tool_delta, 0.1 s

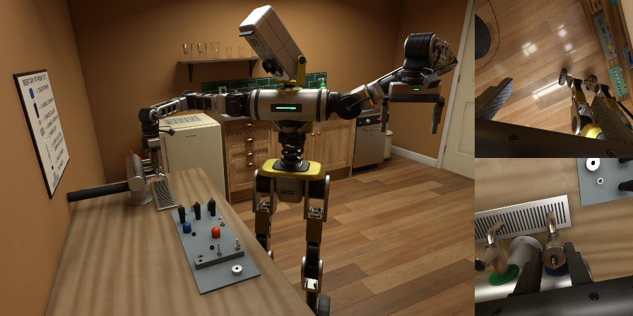R -371 436 1183, 0 100 0, 40 0 -92, 31. L 454 219 784, 0 100 0, -94 0 33, 110. Base. Camera 641, -2 34 94, 100 5 0

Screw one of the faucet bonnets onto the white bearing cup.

R499501500500500559469 L501500500 B500500500
